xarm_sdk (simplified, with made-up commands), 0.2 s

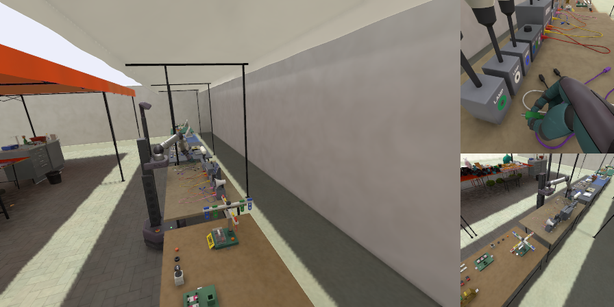R 490 338 70, 60 -3 -80, -6 -100 0, 1, tips 15 34 124, 17 56 126, 6 44 64, -9 41 57, -21 41 52. Base. Camera 226 -2296 882, 28 92 -27, 95 -30 -5
arm.set_servo_cartesian([489.6, 337.7, 69.6, -179.9, -37.0, -3.4])
arm.set_gripper_position(6)
arm.move_thumb(14.9, 34.0, 124.0)
arm.move_index(17.4, 55.9, 125.7)
arm.move_middle(6.3, 43.6, 64.1)
arm.move_ring(-9.5, 41.1, 57.3)
arm.move_little(-21.4, 40.8, 51.7)
base.move(0.0, 0.0, 0.0)

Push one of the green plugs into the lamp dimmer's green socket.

arm.set_servo_cartesian([489.1, 273.3, 77.7, -179.9, -37.0, -2.4])
arm.set_gripper_position(0)
arm.move_thumb(17.9, 47.0, 120.1)
arm.move_index(18.7, 42.6, 120.4)
arm.move_middle(6.2, 44.5, 63.0)
arm.move_ring(-10.0, 41.6, 56.5)
arm.move_little(-21.0, 40.9, 51.5)
base.move(-0.1, -0.2, 0.0)
